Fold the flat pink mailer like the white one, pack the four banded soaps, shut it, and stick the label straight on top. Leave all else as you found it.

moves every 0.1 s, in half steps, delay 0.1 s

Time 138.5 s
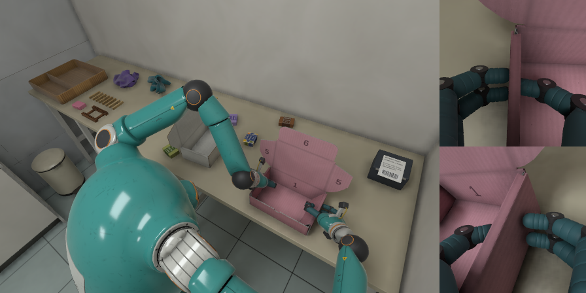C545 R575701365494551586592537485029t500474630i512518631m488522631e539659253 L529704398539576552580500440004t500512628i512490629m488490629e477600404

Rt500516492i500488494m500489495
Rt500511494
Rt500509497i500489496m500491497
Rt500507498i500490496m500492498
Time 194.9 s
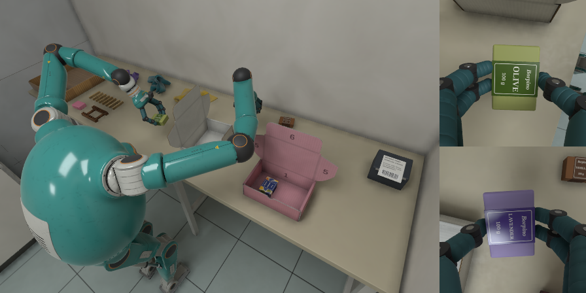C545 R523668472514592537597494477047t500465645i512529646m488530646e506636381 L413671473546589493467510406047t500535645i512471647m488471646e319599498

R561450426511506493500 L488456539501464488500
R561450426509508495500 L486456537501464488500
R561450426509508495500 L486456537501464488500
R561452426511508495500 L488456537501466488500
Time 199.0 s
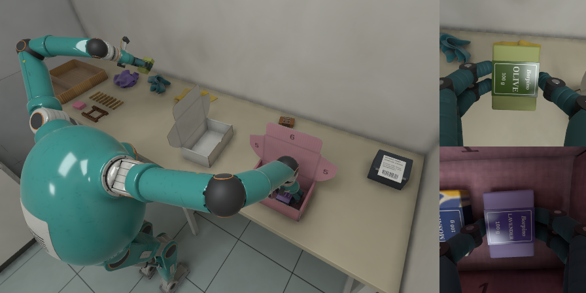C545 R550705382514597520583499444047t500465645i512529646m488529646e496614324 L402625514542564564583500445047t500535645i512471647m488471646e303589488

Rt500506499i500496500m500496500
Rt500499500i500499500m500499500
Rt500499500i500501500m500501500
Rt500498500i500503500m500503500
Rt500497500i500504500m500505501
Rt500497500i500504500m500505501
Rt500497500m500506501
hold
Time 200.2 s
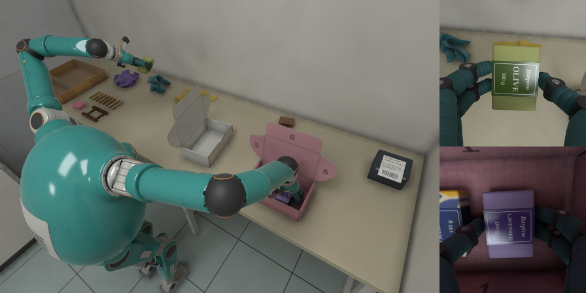C545 R550705382514597520583499444057t500459645i512534646m488531645e496614324 L402625514542564564583500445047t500535645i512471647m488471646e303589488

R498444498t500501500i500503500
R498434496t500503500m500501500
R498450498m500499500
R500478500
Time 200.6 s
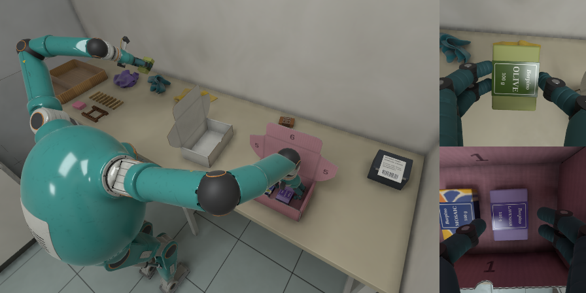C545 R550694381514597520583500444060t500460645i512536646m488539647e493609323 L402625514542564564583500445047t500535645i512471647m488471646e303589488

R500496500
hold
hold
R497476494t500492500i500509500m500508500
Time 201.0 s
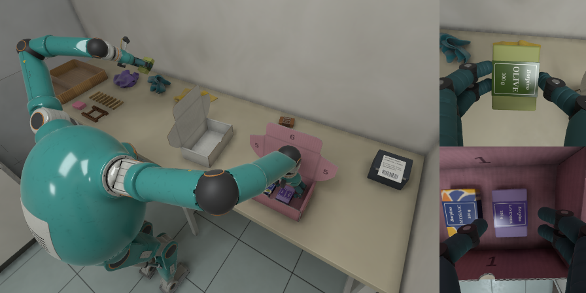C545 R550693381513597520583500444059t500461645i512537646m488538647e492608322 L402625514542564564583500445047t500535645i512471647m488471646e303589488

R495452489t500487500i500514500m500513500
R493442489t500488500
R491444493e481482486
R477442511500496504500
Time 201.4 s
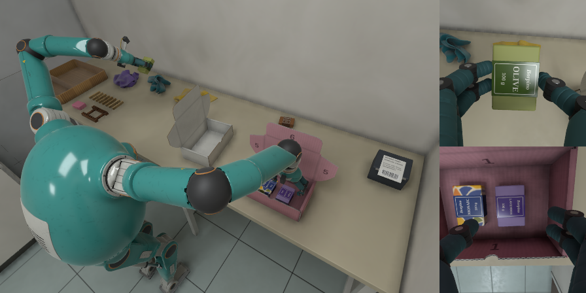C545 R548684379514597520583500444080t500451645i512548647m488548647e489603321 L402625514542564564583500445047t500535645i512471647m488471646e303589488

R460442532499494506500
R449438545499492508500
R444434552501492506500
R443436558504492502500
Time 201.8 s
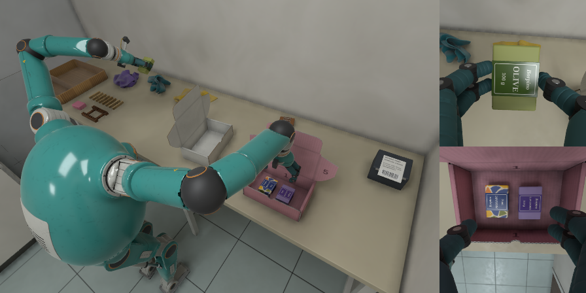C545 R539669386508597521585504448085t500448645i512550646m488550647e486601319 L402625514542564564583500445047t500535645i512471647m488471646e303589488

R443440560505494494500
R444444564506496487500
R444446570508498481500
R445450574511498475500
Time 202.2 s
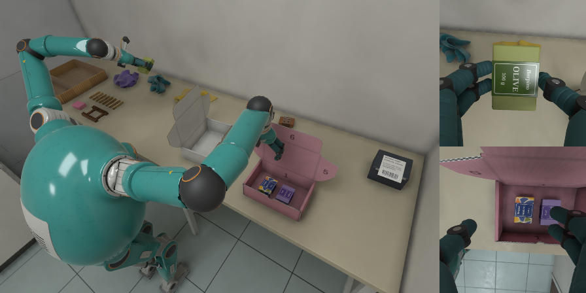C545 R527656400514596524587500451085t500448645i512550646m488550647e486600319 L402625514542564564583500445047t500535645i512471647m488471646e303589488

R447454575512498469500
R450460571512500469500
R454464567511502473500
R456464566513502473500e577604583
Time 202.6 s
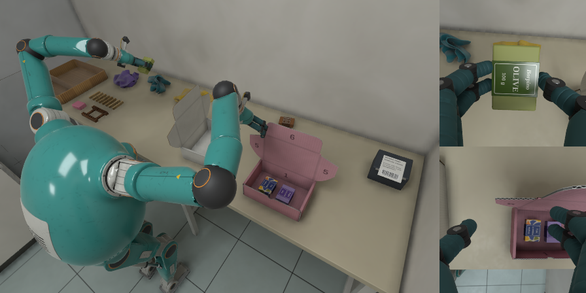C545 R516647416535589531586483452085t500448645i512550646m488551647e491605324 L402625514542564564583500445047t500535645i512471647m488471646e303589488

R454462569513502473500e566590612
R447458575515500474500e546562626
R443458578516500480500e525522620
R439462576517500488500e509490598
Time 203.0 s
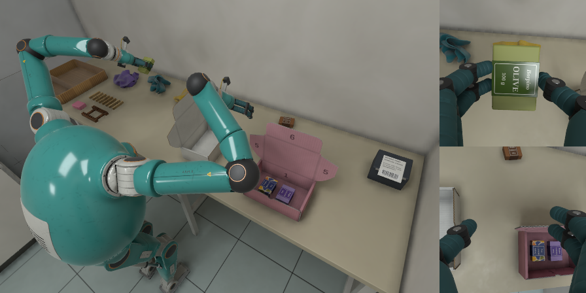C545 R506638432551577539581472449085t500448645i512550646m488551647e506624345 L402626514542565564583500445047t500535645i512471647m488471646e303588488

R437462573523500497500e497468576
R437466573526498505500e492470568
R440470572527496513500e491480559
R440472570528496519500e492490553
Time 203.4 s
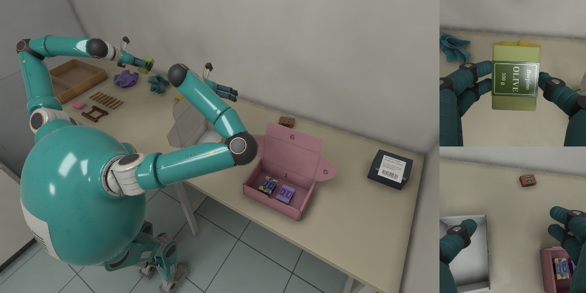C545 R493630449552569551581480444085t500448645i512550646m488551647e506619365 L402626514542564564583500445047t500535645i512471647m488471646e303589488

R442474564528498519500
R456480549521498514500
R479490524511498507500
R495498506
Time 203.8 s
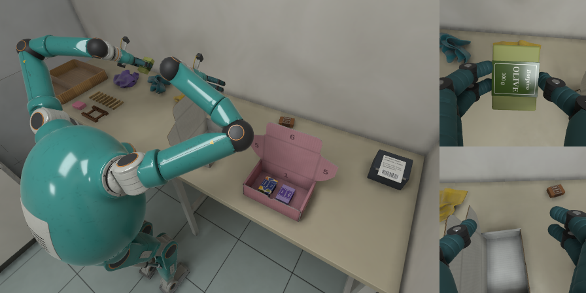C545 R482625462543564563583499444085t500448645i512550646m488551647e505618376 L402625514542564564583500445047t500535645i512471647m488471646e303589488

hold
hold
B500500498
B501499491
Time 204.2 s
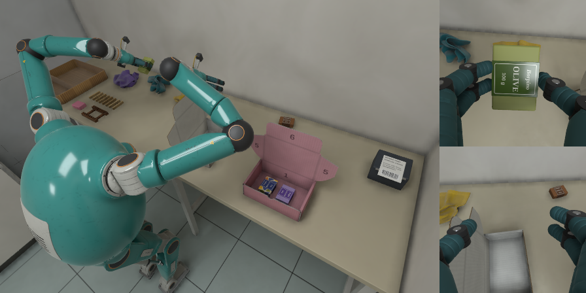C545 R482625462543564564583500444085t500448645i512550646m488551647e505619377 L402625514542564564583500445047t500535645i512471647m488471646e303589488

B501497480
B502495469
B503493459
B503492449
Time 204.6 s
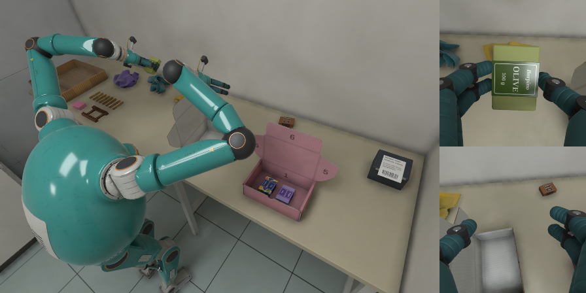C545 R489625453547564561579500438085t500448645i512550646m488551647e506619369 L413625511547564560579500439047t500535645i512471647m488471646e310589491

B504491441
B504490435
B504489429
B504488425
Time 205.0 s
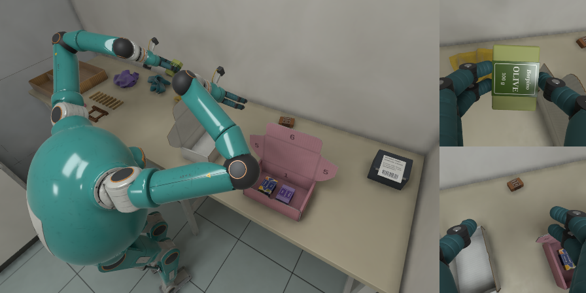C545 R505625429558564551566500425085t500448645i512550646m488551647e506619344 L441626500557564551567500425047t500535645i512471647m488471646e334589499

B505488422
B505488422
L500500500i500509498m500508499 B505488422
B504489425
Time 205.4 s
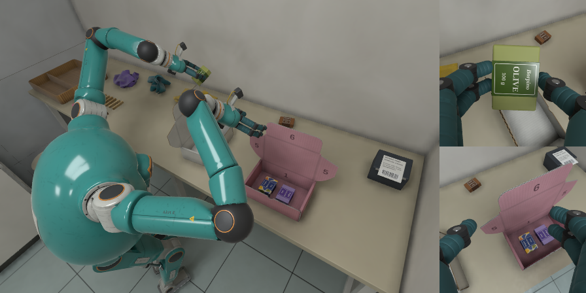C545 R518625394568564536546500411085t500448645i512550646m488551647e499619312 L472626478567565536547500412047t500535645i512471647m488471646e368589502

B504489429
B504490435
B504491442
B503493450
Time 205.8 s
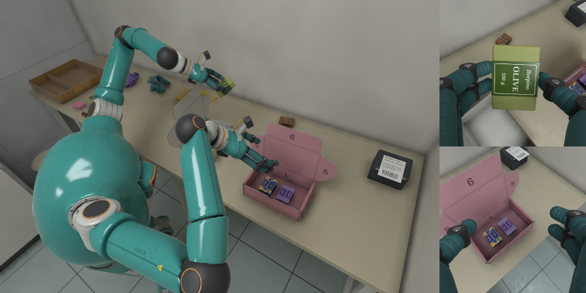C545 R522625361574564521527500404085t500448645i512550646m488551647e486619284 L495625453573564521528500404047t500535645i512471647m488471647e400589498

B502494459
B502495469
B502497480
B501499491
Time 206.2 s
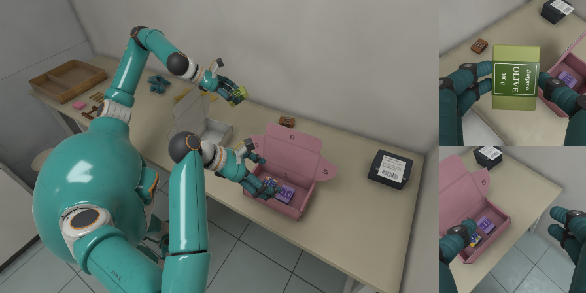C545 R522625343576564512516500401085t500448645i512550646m488551647e475619269 L505625437575564513516500401047t500535645i512471647m488471647e418589493

B504497495
B514490489
B525482479
B534475471
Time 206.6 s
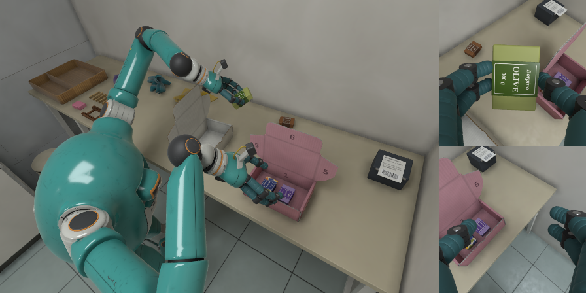C545 R524624338577563509512500401085t500448645i512550646m488551647e475619265 L510625433576564510513499401047t500535645i512471647m488471647e424589490

B541470466
B544467463
B544467463
B541470466
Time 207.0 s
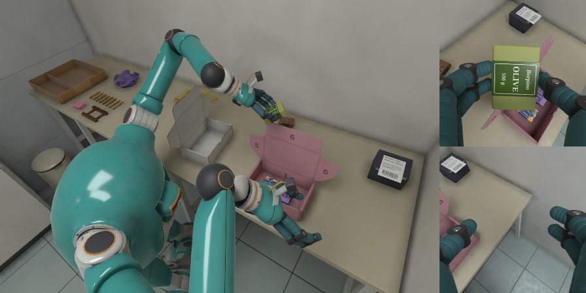C545 R540625312577564502502500400085t500448645i512550646m488551647e483619247 L537626407576564502503500400047t500535645i512471647m488471647e454589476

B534475471
B525482478
B515489487
hold
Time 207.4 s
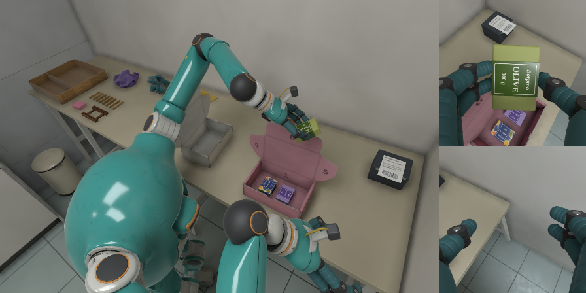C545 R551626291577564496494500400085t500448645i512550646m488551647e488619229 L555626386576565496495500400047t500535645i512471647m488471647e480589460

hold
hold
hold
hold
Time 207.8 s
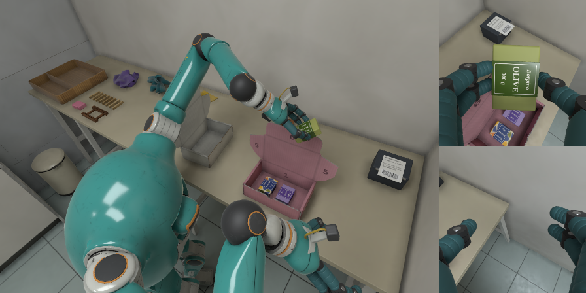C545 R550625291577564495494500400085t500448645i512550646m488551647e488619228 L554625387576564496495500400047t500535645i512471647m488471647e482589458

hold
hold
hold
L482522502497486506500
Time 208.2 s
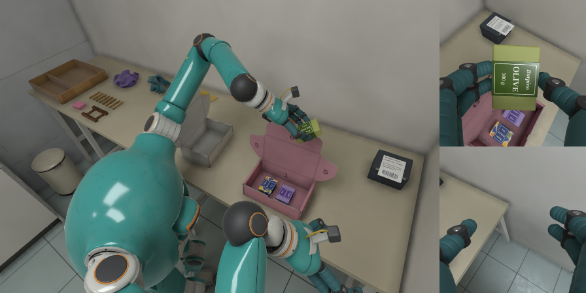C545 R550625291577564495494500400085t500448645i512550646m488551647e488619228 L555625386576564496494500400047t500535645i512471647m488471647e482589458

L466544502492472513500
L460552501492468517500
L460552499492468517500
L466554502492468515500
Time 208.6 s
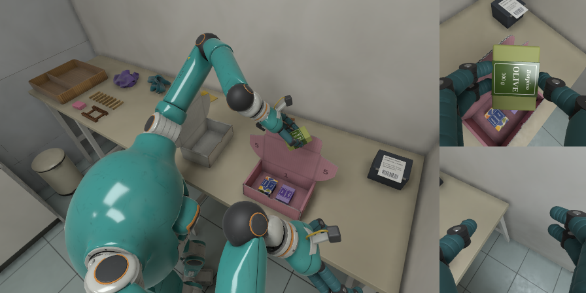C545 R550625291577564495494500400085t500448645i512550646m488551647e488619228 L548635387570572507514496401047t500535645i512471647m488471647e485588456

L470558503490468517500e519492474
L474560501490466517500
L476558499492466515500
L478562502492468517500
